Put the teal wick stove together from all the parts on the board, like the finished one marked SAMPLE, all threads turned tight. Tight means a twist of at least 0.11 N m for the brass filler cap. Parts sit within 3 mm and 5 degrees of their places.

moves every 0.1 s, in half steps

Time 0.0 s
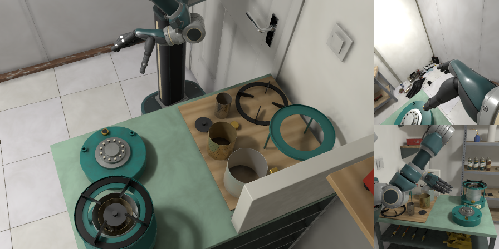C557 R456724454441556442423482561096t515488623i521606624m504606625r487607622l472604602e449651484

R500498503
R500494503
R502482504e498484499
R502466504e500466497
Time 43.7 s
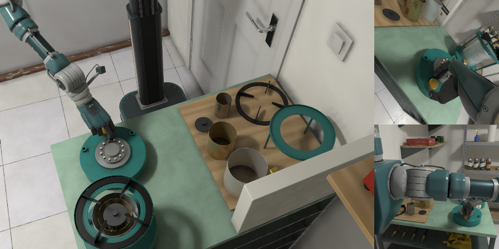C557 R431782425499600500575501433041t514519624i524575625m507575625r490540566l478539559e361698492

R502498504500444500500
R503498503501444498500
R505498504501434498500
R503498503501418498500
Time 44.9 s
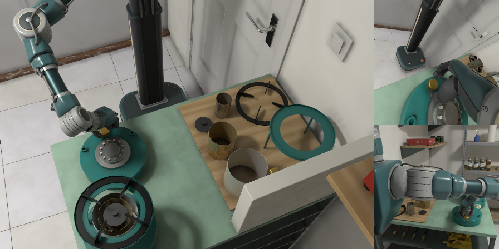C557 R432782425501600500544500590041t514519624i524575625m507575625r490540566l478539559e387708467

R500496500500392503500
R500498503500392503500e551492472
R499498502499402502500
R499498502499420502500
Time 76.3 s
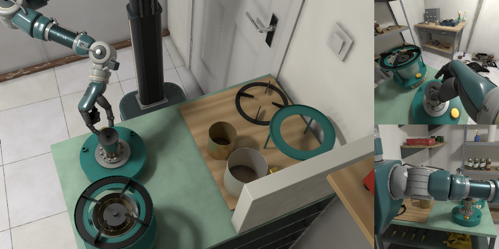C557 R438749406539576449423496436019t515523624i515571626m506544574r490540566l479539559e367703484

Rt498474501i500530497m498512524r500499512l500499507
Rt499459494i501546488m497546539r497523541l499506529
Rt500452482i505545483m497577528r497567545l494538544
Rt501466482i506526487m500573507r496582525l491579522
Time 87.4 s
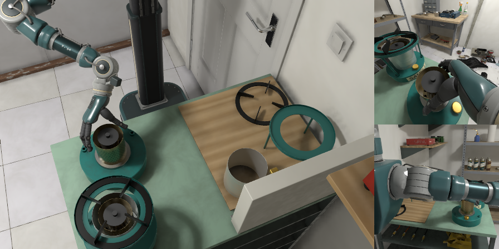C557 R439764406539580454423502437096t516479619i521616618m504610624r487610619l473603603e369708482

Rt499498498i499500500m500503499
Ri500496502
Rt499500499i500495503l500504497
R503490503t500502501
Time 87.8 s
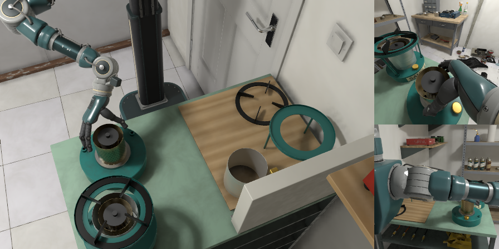C557 R439765406539580454423502437096t515479618i521612621m504611623r487611619l473607600e369708482

R503476503t500503502l499503498
R499462504l499503498
R495454509
R494454511l500501499
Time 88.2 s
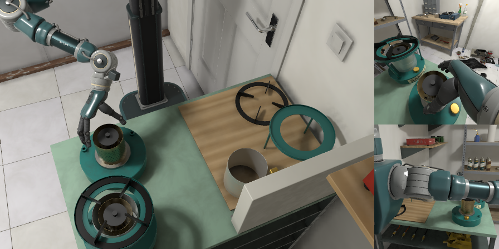C557 R438757407539580454423502436096t515482620i521611621m504612623r487611619l472610599e368706483

R497462510t500501500
R496476507
R499488504l500501499
hold
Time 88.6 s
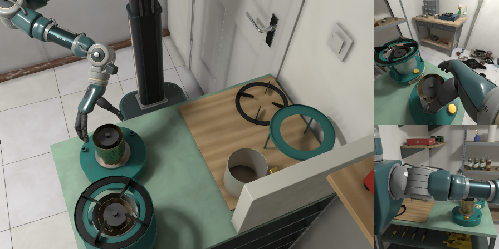C557 R438753407539580454423502436096t515483620i521611621m504612623r487611619l473606601e367704484

hold
Rl499502499
R503496503t500497498i500503498m500503498r500503498l499505496
R514480501500496500500t500493496i500509494m500508494r500509495l499510492
R534468497500490500500t503486492i500511492m500511491r500513491l498513489
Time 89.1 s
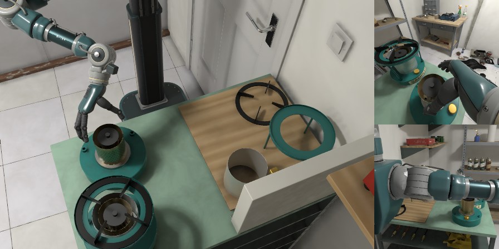C557 R439752407540580455423502436096t515480619i521614619m504615621r487615617l472609599e367704484

R569476489498486499500t502488493i500511492m500510492e529508467
R599496483498484499500t499493495m500507495r500506495e550518448
R617508480498484499500l500503497
R620510480500484497500
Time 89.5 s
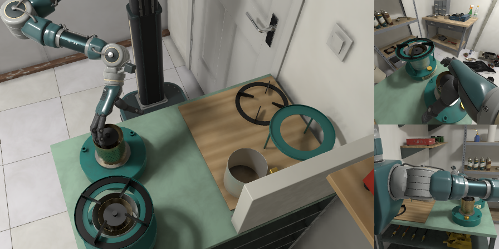C557 R456750404545579459431502428096t515469612i521625611m504625613r487626609l470620589e377707474

R620510480500482497500
R619508481498482499500e578524453
R619508481498482499500e584518455
R619510481498484499500e587518460
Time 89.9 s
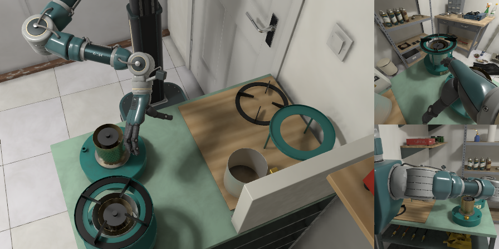C557 R478752400550579464439503421096t515469612i521625611m504626612r487626609l471621588e394712464

R620510480500484497500e590518465
R620510480498484496500e591516471
R619510481498482496500e593512475
R619510481498482499500e596512481
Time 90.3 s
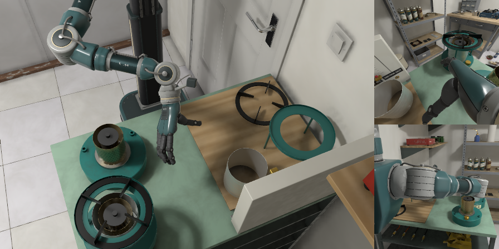C557 R505754395556577471450504413096t515469612i521625611m504626612r487626609l471621588e413715458

R619508481498484499500e601508484
R620508480498484499500e603506491
R620510480497484497500e606502497
R617512480498484496500
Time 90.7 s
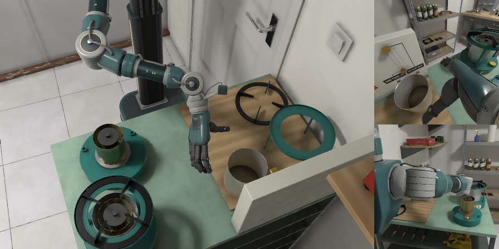C557 R530756391560577477461503408096t515469612i521625611m504626612r487626609l471621588e434716456

R610520482500482497500
R596530483500484497500
R563538490498488499500
R528542497498492499500
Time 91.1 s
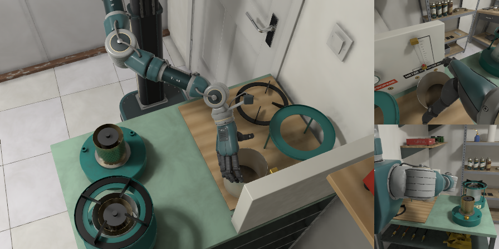C557 R550762387563576485472504404096t515469612i521625611m504626612r487626609l471621588e453718459

R503528500498496499500
R499510502498498499500
hold
hold
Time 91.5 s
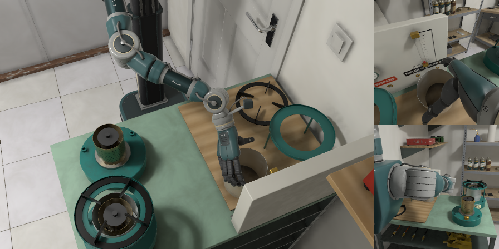C557 R550766387564575485474503404096t515469612i521625611m504626612r487626609l471621588e454720460

hold
hold
R499514502
R499530502
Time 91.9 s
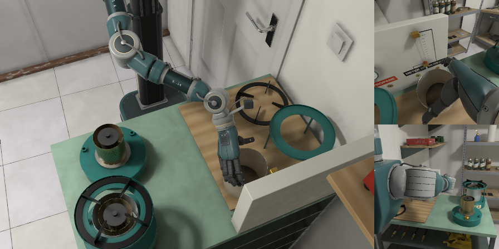C557 R550766387564575485474503404096t515469612i521625611m504626612r487626609l471621588e454720460

R500538503
R502530501e515506507
R500518503
hold
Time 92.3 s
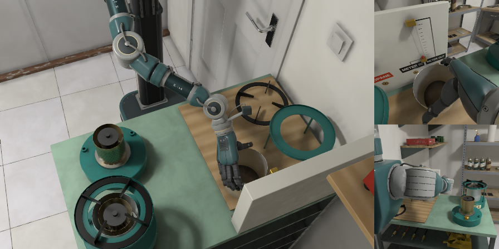C557 R550773386564575485474503403096t515468611i521625611m504626612r487626609l471621588e456722461

hold
Ri500497502m500497502r500497502l501497503
Ri500495504m500495504r500495504l501495505
Rm500495504
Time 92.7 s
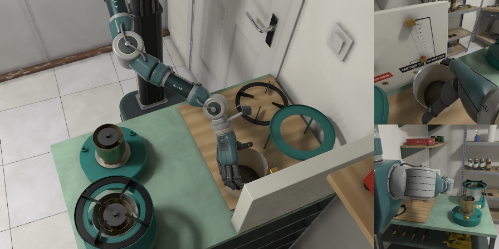C557 R550773387564575485474504404096t515468611i521622614m504622615r487622611l472617592e456722461

Ri500495504m500495504r500496504l500496504
Ri500495504m500495504r500495503l500496504
Ri501500500m500495503r500495504l500495504
Ri500500499m500495503r500495504l500495504
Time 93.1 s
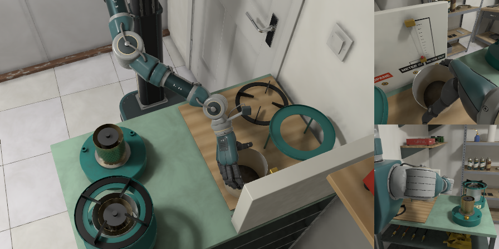C557 R550773386564575485474503404096t515468611i521620616m504617619r487617616l472612597e456722461

Rt500501500i500498500m500499500r500495503l500496503
Rt500509505i500491504m500497500r500495503
Rt500519510i500486506m500493501
Rt500526511i499483507m500491502r500495502
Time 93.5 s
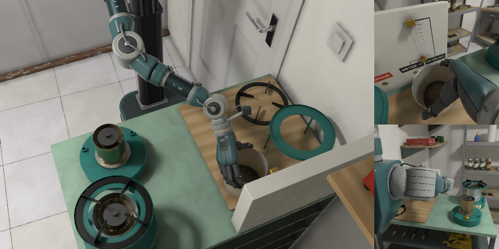C557 R550773387564575485474503404096t516475616i522616617m504616619r487613619l472609599e456722461

Rm500490502r500493502
Rt500524507i499481507m500487504r500492502l500497502
Rt499522507i499480507
Rt497521506
hold
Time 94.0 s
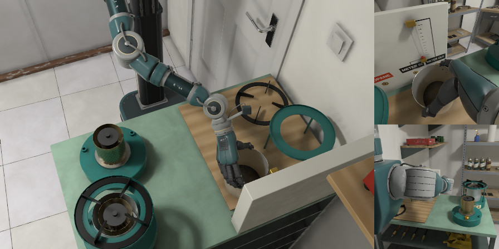C557 R550773386564575485474503404096t517477617i522616618m504615620r487612619l472606601e456722461

R499486504501502498500
R496462505503506500500
R483432504500510500500
R464408509500512500500t497520506m502487503r502493502
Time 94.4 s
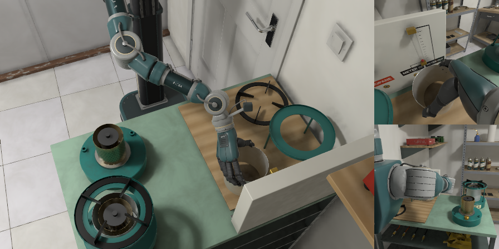C557 R549767387563575483470503405096t516477617i522616618m503615621r487612619l472606601e454720460

R433410515500514500500e428468474
R409422519500516500500e410470478
R394438522500516500500t497519506i498480507r501492502e402478484
R389448522500516500500e397484493
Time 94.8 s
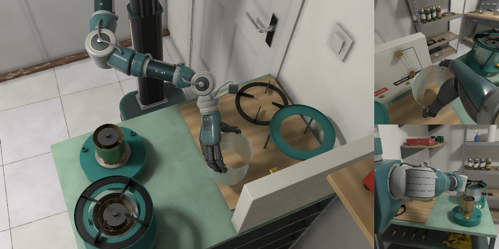C557 R532751390561575476460503408096t516477617i522616618m504615621r487612619l472606601e436715455

R387450524500514500500e400482498
R387452524500514500500t497518505r502493502e400480506
R387450524500514500500
R386452523502514501500
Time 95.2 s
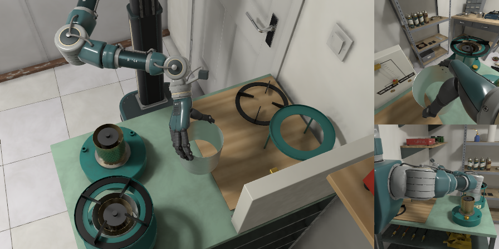C557 R509742394559575469450503413096t516477617i522616619m504614621r487612619l472606601e415711456

R386454523502514501500
R386454523500516500500e410474527
R387454524500516500500e412468531
R386450523499516502500t496516505i497479506m502486502r502492503
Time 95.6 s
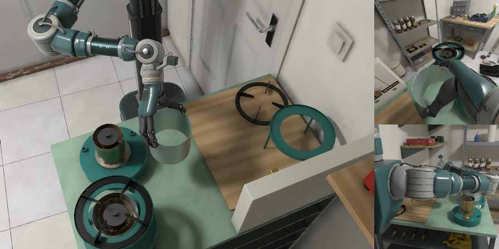C557 R486733397555575463441503419096t516477617i522616619m504615621r487612619l472606601e396706461

R386452523500514503500
R386452523502514501500t496515505r502491503
R387452524500516500500r501490503
R387452524500516500500
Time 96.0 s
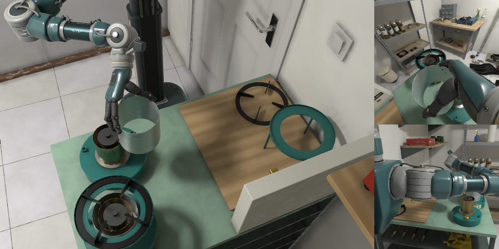C557 R462724401550575458433503426096t515476617i522615619m504614621r487611620l472606601e380701471

R393468523500516500500
R400494521500518500500
R424522518502516501500
R458536510500512503500
